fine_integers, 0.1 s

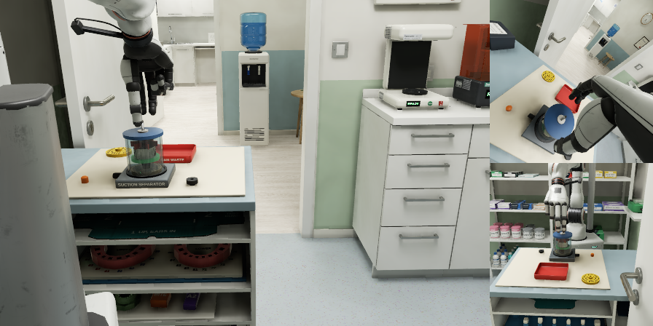R 532 -215 186, -1 0 -100, 96 -27 -1, 110, tips 21 1 177, 34 132 178, 9 132 178, -14 57 94, -30 55 84. Base. Camera -517 -143 397, 90 -29 -32, -31 -95 -1
53169,-21534,18556,-25002,-18946,93,10967,2139,84,17683,3395,13174,17821,922,13189,17824,-1410,5691,9367,-3034,5542,8417,0,0,0

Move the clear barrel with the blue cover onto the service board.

53321,-21223,17803,-24982,-18959,-42,11016,2094,29,17677,3392,13195,17818,926,13210,17825,-1416,5699,9360,-2999,5548,8378,-1,-9,-1
